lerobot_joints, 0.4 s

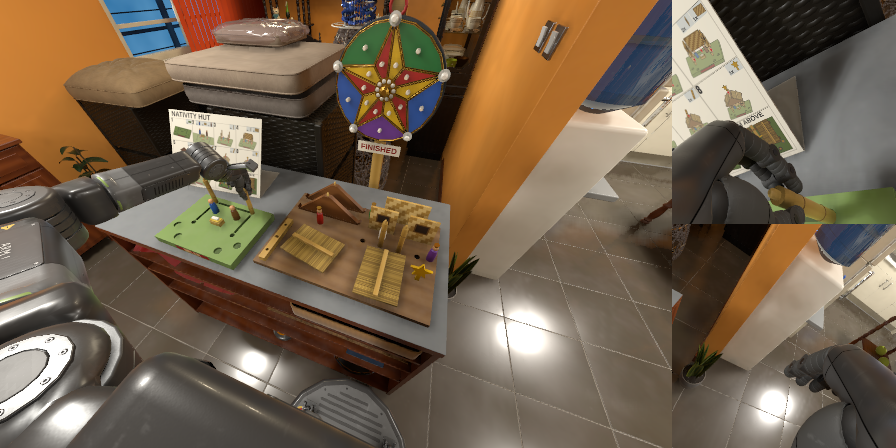R joints 7 117 24 107 -76 77 -143, 381 -396 462, 0 0 -100, 98 -17 0, 96, tips 15 -12 123, 21 106 124, 4 106 125, -13 107 122, -28 104 102. L joints 76 73 -86 83 61 -49 44, 529 526 119, 2 2 -100, -93 -37 -2, 8, tips 15 -34 124, 24 -57 126, 7 -58 125, -11 -43 56, -22 -42 51. Torso joints 336. Base. Head 20 46. Camera 73 28 608, 64 24 -73, 34 -94 0
{"right_j1.pos": 7.1, "right_j2.pos": 117.2, "right_j3.pos": 23.7, "right_j4.pos": 107.4, "right_j5.pos": -75.5, "right_j6.pos": 77.3, "right_j7.pos": -143.4, "right_grip.pos": 100, "right_thumb_x.pos": 14.9, "right_thumb_y.pos": -12.0, "right_thumb_z.pos": 123.1, "right_index_x.pos": 21.1, "right_index_y.pos": 105.6, "right_index_z.pos": 124.2, "right_middle_x.pos": 3.9, "right_middle_y.pos": 106.3, "right_middle_z.pos": 125.3, "right_ring_x.pos": -12.6, "right_ring_y.pos": 106.7, "right_ring_z.pos": 121.6, "right_little_x.pos": -28.2, "right_little_y.pos": 104.4, "right_little_z.pos": 102.2, "left_j1.pos": 75.8, "left_j2.pos": 72.6, "left_j3.pos": -85.5, "left_j4.pos": 82.6, "left_j5.pos": 60.5, "left_j6.pos": -49.3, "left_j7.pos": 43.8, "left_grip.pos": 8, "left_thumb_x.pos": 15.4, "left_thumb_y.pos": -34.0, "left_thumb_z.pos": 124.4, "left_index_x.pos": 23.9, "left_index_y.pos": -56.8, "left_index_z.pos": 125.6, "left_middle_x.pos": 6.6, "left_middle_y.pos": -57.5, "left_middle_z.pos": 125.2, "left_ring_x.pos": -10.6, "left_ring_y.pos": -43.4, "left_ring_z.pos": 55.8, "left_little_x.pos": -22.3, "left_little_y.pos": -42.0, "left_little_z.pos": 51.0, "t1.pos": 336.1, "forward.pos": 0.0, "left.pos": 0.0, "turn_left.pos": 0.0, "pan.pos": 20.0, "tilt.pos": 46.1}

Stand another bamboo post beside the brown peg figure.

{"right_j1.pos": 7.1, "right_j2.pos": 117.2, "right_j3.pos": 23.7, "right_j4.pos": 107.4, "right_j5.pos": -75.5, "right_j6.pos": 77.3, "right_j7.pos": -143.4, "right_grip.pos": 100, "right_thumb_x.pos": 14.9, "right_thumb_y.pos": -12.0, "right_thumb_z.pos": 123.1, "right_index_x.pos": 21.1, "right_index_y.pos": 105.6, "right_index_z.pos": 124.2, "right_middle_x.pos": 3.9, "right_middle_y.pos": 106.3, "right_middle_z.pos": 125.3, "right_ring_x.pos": -12.6, "right_ring_y.pos": 106.7, "right_ring_z.pos": 121.6, "right_little_x.pos": -28.2, "right_little_y.pos": 104.3, "right_little_z.pos": 102.2, "left_j1.pos": 75.7, "left_j2.pos": 72.6, "left_j3.pos": -85.5, "left_j4.pos": 82.6, "left_j5.pos": 60.5, "left_j6.pos": -49.2, "left_j7.pos": 43.8, "left_grip.pos": 15, "left_thumb_x.pos": 15.3, "left_thumb_y.pos": -30.6, "left_thumb_z.pos": 124.7, "left_index_x.pos": 24.1, "left_index_y.pos": -60.7, "left_index_z.pos": 125.7, "left_middle_x.pos": 6.5, "left_middle_y.pos": -60.9, "left_middle_z.pos": 125.4, "left_ring_x.pos": -10.3, "left_ring_y.pos": -42.8, "left_ring_z.pos": 55.9, "left_little_x.pos": -21.6, "left_little_y.pos": -41.2, "left_little_z.pos": 50.7, "t1.pos": 336.0, "forward.pos": 0.0, "left.pos": 0.0, "turn_left.pos": 0.0, "pan.pos": 19.9, "tilt.pos": 46.0}
